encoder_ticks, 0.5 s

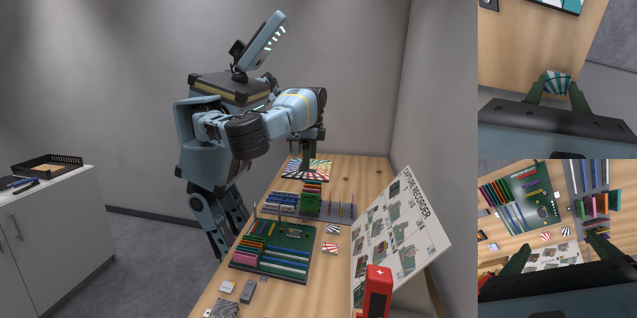R joints 112 45 -81 120 -81 99 -104, 396 -182 278, -1 0 -100, 0 100 0, 110. L joints 54 111 -92 101 102 -35 78, 153 654 25, 0 0 -100, -100 -7 0, 46. Torso joints 470. Base. Camera 547 -1048 602, -41 85 -34, 91 41 -6
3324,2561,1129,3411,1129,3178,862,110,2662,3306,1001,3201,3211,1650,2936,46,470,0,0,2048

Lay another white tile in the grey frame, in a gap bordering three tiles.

3321,2561,1127,3410,1127,3177,861,110,2682,3340,1050,3303,3123,1594,2685,37,472,0,0,2048
